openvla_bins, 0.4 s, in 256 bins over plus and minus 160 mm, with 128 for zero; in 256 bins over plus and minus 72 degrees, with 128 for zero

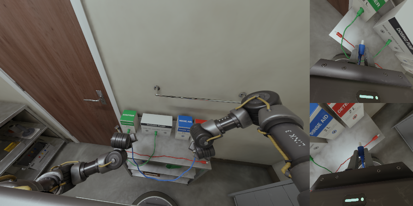R 265 299 667, 22 44 87, 81 41 -41, 17. L -160 250 715, 1 34 94, 92 -37 12, 17. Base. Camera 879, 0 -71 -70

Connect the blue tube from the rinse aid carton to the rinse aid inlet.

103 132 185 146 113 103 1 169 136 181 145 137 156 1 128 128 128
